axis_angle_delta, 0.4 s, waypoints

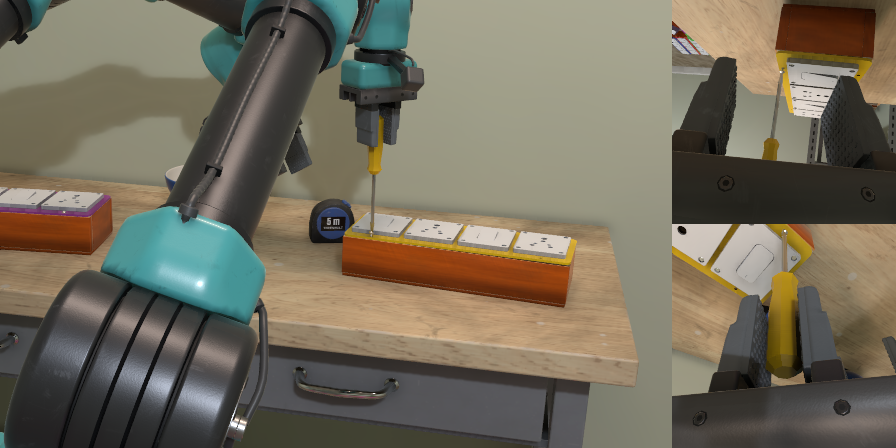R 766 18 213, 0 -1 -100, -90 44 0, 20. L 761 163 147, -4 -53 -85, 100 -2 -4, 57. Camera -400 -595 506, 82 48 -31, 51 -86 3

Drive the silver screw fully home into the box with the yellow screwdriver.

right position: -0.1 0.2 -0.3; rotation: 0.00 -0.01 -1.00 48.5; gripper: 0.0
left position: 0.0 0.0 0.0
